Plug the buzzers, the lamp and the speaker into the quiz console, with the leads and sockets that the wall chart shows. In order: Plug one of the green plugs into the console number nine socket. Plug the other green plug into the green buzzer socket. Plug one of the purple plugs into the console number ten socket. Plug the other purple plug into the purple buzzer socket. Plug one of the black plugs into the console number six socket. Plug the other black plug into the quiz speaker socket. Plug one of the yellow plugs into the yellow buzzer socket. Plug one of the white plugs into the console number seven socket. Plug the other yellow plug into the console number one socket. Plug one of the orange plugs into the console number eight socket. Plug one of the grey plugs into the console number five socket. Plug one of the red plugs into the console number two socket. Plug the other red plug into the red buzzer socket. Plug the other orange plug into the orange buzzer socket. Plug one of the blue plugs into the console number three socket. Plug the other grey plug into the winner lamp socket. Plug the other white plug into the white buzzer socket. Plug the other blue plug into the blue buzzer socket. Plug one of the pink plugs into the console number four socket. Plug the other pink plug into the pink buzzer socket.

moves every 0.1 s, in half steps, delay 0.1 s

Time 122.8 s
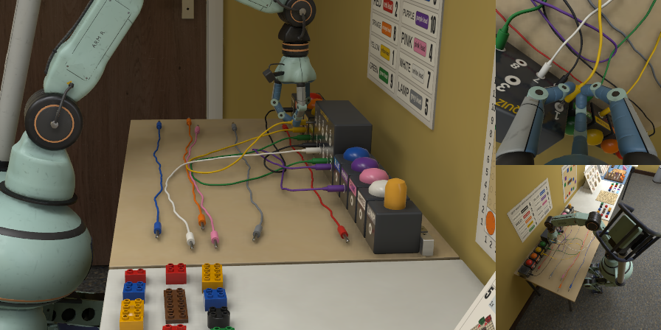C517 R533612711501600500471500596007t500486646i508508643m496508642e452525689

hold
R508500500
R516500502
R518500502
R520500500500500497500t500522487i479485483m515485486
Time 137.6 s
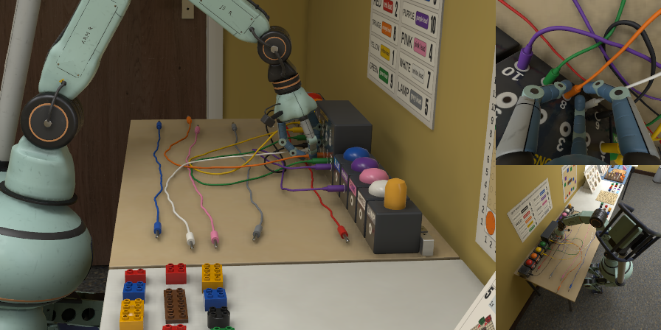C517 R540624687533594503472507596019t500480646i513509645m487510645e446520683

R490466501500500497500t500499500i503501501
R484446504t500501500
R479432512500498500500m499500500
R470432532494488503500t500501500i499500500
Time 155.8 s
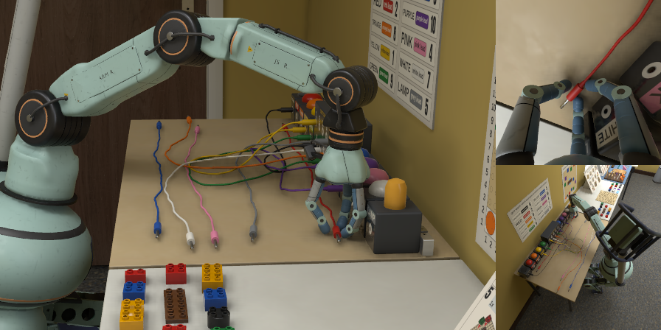C517 R548632594496600500599504511025t500480646i517510646m482510646e478556640

Rt500505500m504498500
R499508499t500500499i497498501m499500501
Rt500506497i494496497m507496497
Rt500517490i480488487m520488487
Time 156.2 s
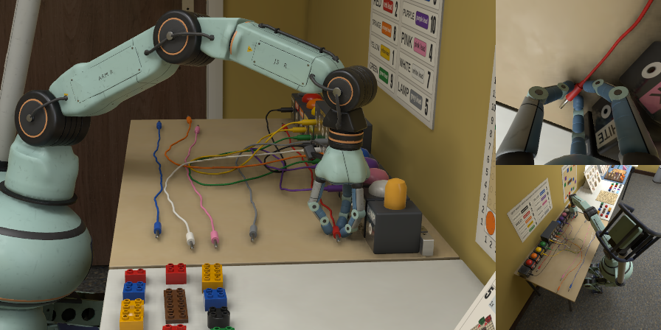C517 R548632594497600499599503511018t500484647i515509646m485509647e478556640

Rt500528483i470482475m532481474
Rt500529481i469481473m530480473
Rt500529481i472480475m522481480
Rm519480481
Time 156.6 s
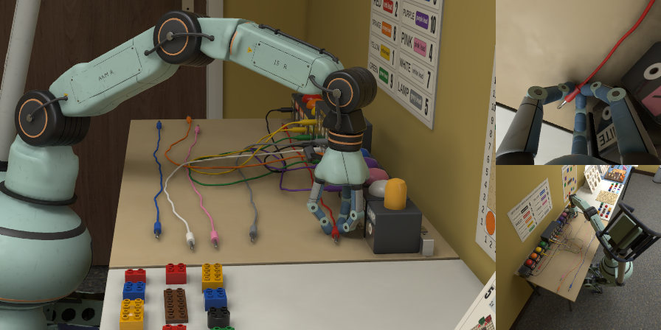C517 R548632594496600500599504511007t500486645i509508644m496508642e478556640

hold
Ri474480475
R497498503i474479475m518479480
R490486510
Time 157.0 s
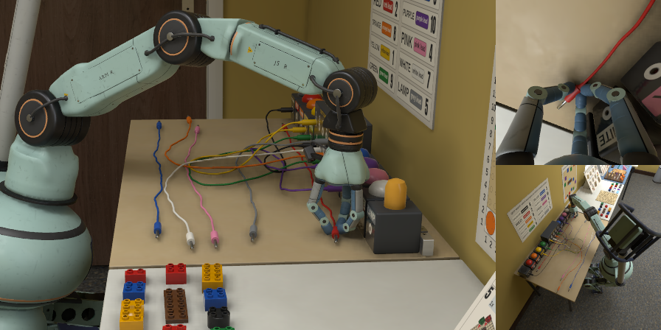C517 R548632594496600499599504511007t500486645i508507643m496507642e478556640

R481468518501494499500t500528482i477480479m515480484
R471452525501482499500t500523487i483483486m508483491
R464440532501472499500i484483486m507483491
R460434536501466499500t501525485i483482485m509482490
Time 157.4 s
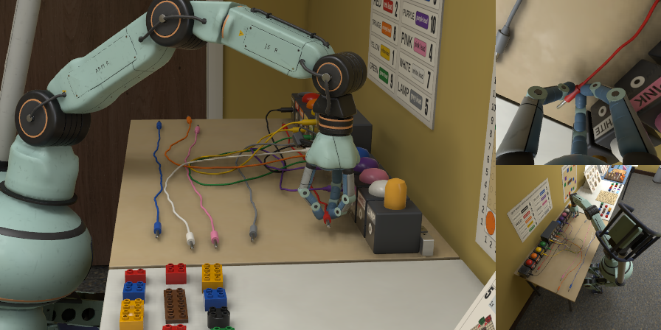C517 R543625598497600500598503520007t500485645i509507644m495507642e474548644

R459432542501464501500
R461438549501464501500t501529481i480481481m512480486
R468446562501462501500t501531478i477479477m515478483
R472458572503462500500t501533477i476479476m516478482
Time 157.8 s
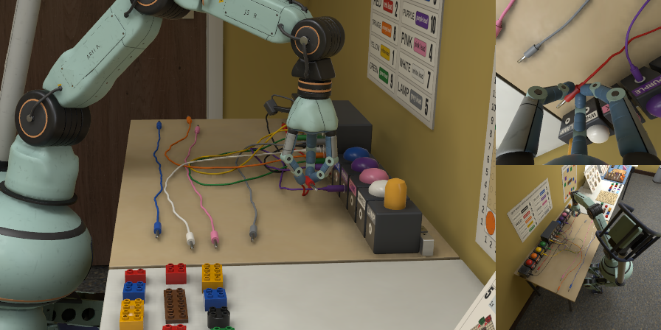C517 R534611608498600500589502545007t500485646i508507644m495507643e465535653

R480470580503462500500t501532477
R485482586500464500500t501530479m515477482
R490490587500464500500
R492492588503462500500t501525484i482481483m508479488
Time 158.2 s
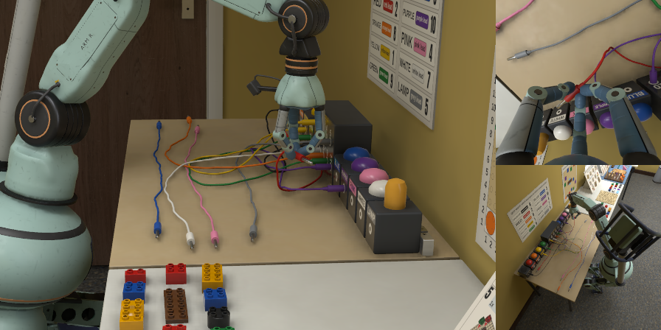C517 R530605626499600499573502568006t500485645i508507643m495507643e456526664

R494492586503462500500i483481484m507480489
R494494589500462500500t501525484i485482485m506480490
R492494590500464500500t501526484i487483488m503482493
R492494590503464500500t500522488i481487485m517487486
